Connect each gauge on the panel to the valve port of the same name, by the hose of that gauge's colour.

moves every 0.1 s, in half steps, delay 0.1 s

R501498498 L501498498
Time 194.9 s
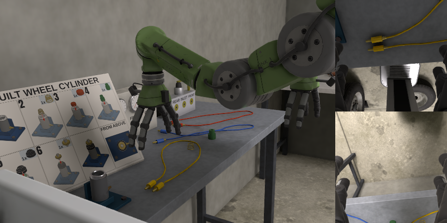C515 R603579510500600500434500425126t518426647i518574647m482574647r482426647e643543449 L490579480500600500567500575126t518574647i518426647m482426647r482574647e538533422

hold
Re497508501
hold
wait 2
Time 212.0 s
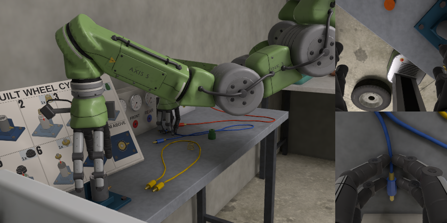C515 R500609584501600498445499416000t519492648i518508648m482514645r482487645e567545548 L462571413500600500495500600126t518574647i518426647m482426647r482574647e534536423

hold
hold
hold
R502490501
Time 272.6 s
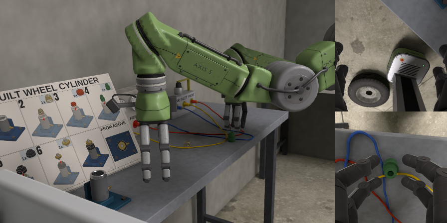C515 R560599555500600500451501413029t518478647i518523647m482523647r482478647e633550536 L492571420500600500495500600126t518574647i518426647m482426647r482574647e563537431

R500522500t500506500r500505500
Rt500506500i500494500m500495500r500505500
Rt500506500i500494500m500495500r500505500
Rt500506500i500494500m500495500r500506500
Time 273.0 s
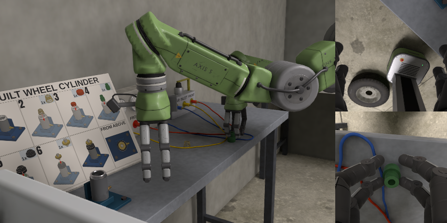C515 R560604555500600500451501413017t518485647i518517647m482518647r482482647e634552535 L492571421500600500495500600126t518574647i518426647m482426647r482574647e563537431

Rt500506500i500494500m500500499r500501500
Rt500506499i500494499m500500499r500500499
Rt500506500i500494500
R502500501i500495500
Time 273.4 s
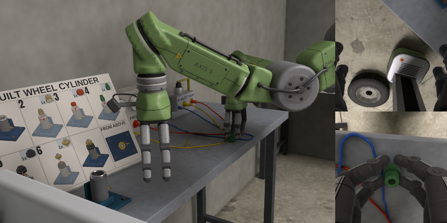C515 R560604555500600501451501413002t519492647i518511647m482518647r482483647e634552535 L492571420500600500495500600126t518574647i518426647m482426647r482574647e563537431

Rt500502500i500495500
Rt500505497i500492496m500491497r500510497
Rt500503498i500495497m500494499r500507498
Rt500504498i500495497m500494499r500507498
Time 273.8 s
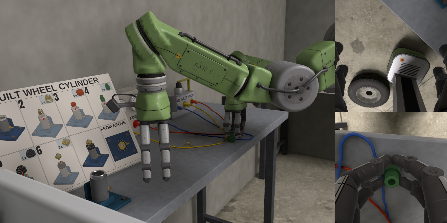C515 R560604555500600500451501413000t519495647i518507647m482518646r482483647e634552535 L492571420500600500495500600126t518574647i518426647m482426647r482574647e563537431

hold
Rm500494498
hold
R502498501
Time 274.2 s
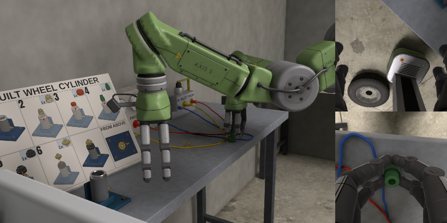C515 R560604555500600500451501413000t519495647i518508647m482517647r482484646e634552535 L492571420500600500495500600126t518574647i518426647m482426647r482574647e563537431

R502492501
R502484501
R502472501t500503498
R497462503
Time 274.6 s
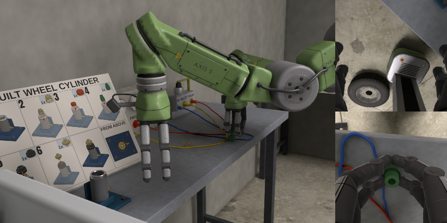C515 R560603555500600500451500413000t519495647i518508647m482517647r482484646e634552535 L492571420500600500495500600126t518574647i518426647m482426647r482574647e563537431

R476464511i500496498
R451476522
R436490530498500499500t500503499
R436500530
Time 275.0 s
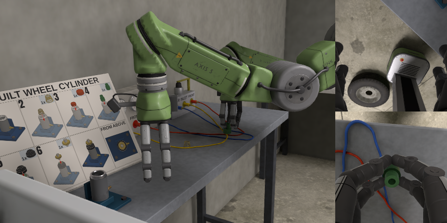C515 R555596558500600501451501413000t519495646i518508646m482517647r482484646e627549537 L492571420500600500495500600126t518574647i518426647m482426647r482574647e563537431

R450514524
R470526516
R489530507
R499528502
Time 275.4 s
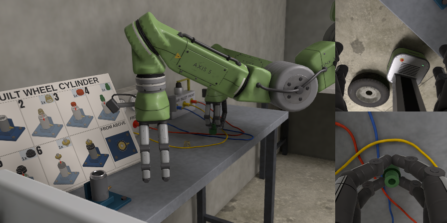C515 R543599563501600499451500413000t519495646i518508646m482517647r482484646e616549541 L492572421500600500495500600126t518574647i518426647m482426647r482574647e563537431

R503522499
R503514499499500502500
hold
hold
